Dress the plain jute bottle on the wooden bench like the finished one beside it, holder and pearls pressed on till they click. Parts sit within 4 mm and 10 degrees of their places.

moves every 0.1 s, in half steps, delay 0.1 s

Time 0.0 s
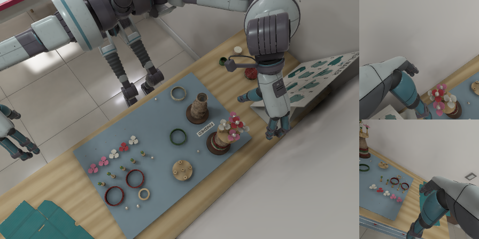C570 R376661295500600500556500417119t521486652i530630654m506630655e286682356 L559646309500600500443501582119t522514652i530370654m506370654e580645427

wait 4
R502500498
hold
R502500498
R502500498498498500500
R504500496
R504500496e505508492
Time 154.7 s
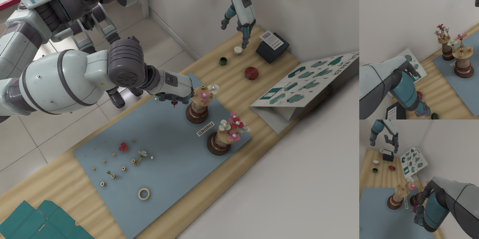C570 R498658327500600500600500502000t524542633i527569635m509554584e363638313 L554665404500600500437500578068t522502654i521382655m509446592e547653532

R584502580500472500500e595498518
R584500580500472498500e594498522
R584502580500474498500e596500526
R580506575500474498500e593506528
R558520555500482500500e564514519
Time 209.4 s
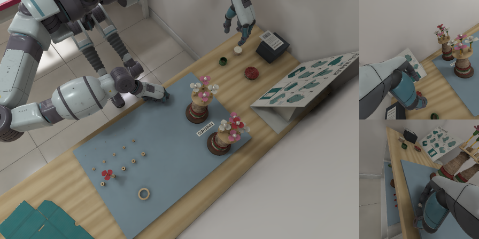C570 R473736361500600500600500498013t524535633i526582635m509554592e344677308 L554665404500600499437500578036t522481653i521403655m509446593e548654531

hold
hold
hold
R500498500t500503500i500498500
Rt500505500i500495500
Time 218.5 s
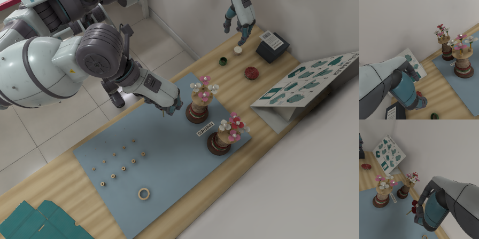C570 R488643314500600500593500464000t524543634i527568635m509555585e358631315 L554665404500600500437500578036t522481653i521403655m509446593e548654531

R583460571e585458529
R585476572e587464532
R589488572e585474531
R589500574e585480533
R581522569e574494526
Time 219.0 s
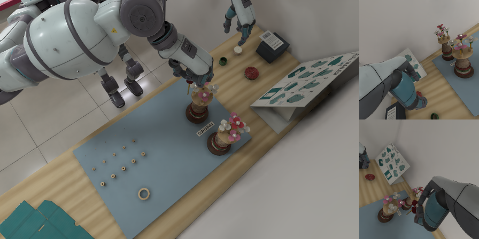C570 R509634332500600500593500464000t524543634i527568635m509555585e380621323 L554665404500600500437500578036t522481653i521403655m509446593e548654531

R568552558e557508516
R548570539e536522502
R524570519e511528491
R508546505e499520490
R498524502
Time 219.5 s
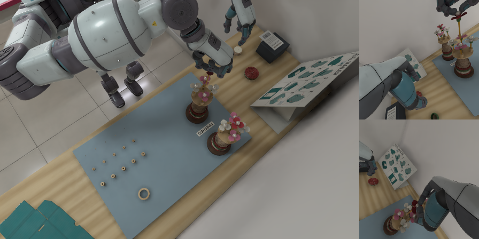C570 R525645345500600500593500464000t524543634i527568635m509555585e393623326 L555665404500600499437500578036t522481653i521403655m509446593e548654531

Rt501503498i500499500m500500501
R500500502
hold
hold
hold
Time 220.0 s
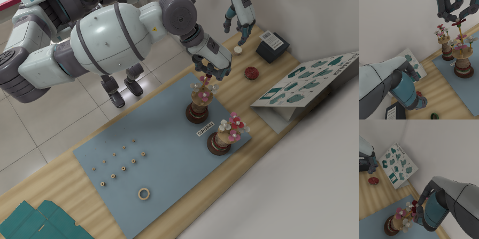C570 R524649345500600500593500464000t524543633i527569636m509555585e393625325 L554665404500600499437500578036t522481653i521403655m509446593e547654531

hold
hold
R500502500
R500506498
R502510496
R502510496
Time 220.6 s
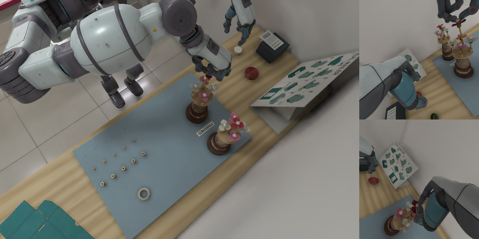C570 R524649345500600500593500464000t524543633i527569636m509555585e392625325 L554665404500600499437500578036t522481653i521403655m509446593e548654531

R502512498
R502512498
R502512498
R500510498
R500510498
